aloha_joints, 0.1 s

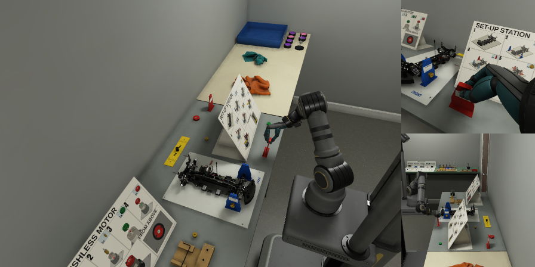R joints 46 41 -29 104 -108 -83 80, 324 -265 122, 11 58 -81, 99 -2 11, 0, tips 12 31 104, 17 42 105, 3 43 105. Torso joints 582. Base. Camera 230 706 1066, 32 -66 -68, -92 -38 -6
[0.795, 0.708, -0.507, 1.817, -1.892, -1.443, 1.392, 0.00, 0.012, 0.031, 0.104, 0.017, 0.042, 0.105, 0.003, 0.043, 0.105, 0.582, 0.000, 0.000, 0.000]

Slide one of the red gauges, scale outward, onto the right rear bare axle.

[0.790, 0.698, -0.504, 1.819, -1.893, -1.448, 1.393, 0.00, 0.015, 0.049, 0.097, 0.016, 0.030, 0.100, 0.003, 0.038, 0.102, 0.583, 0.000, 0.000, 0.000]
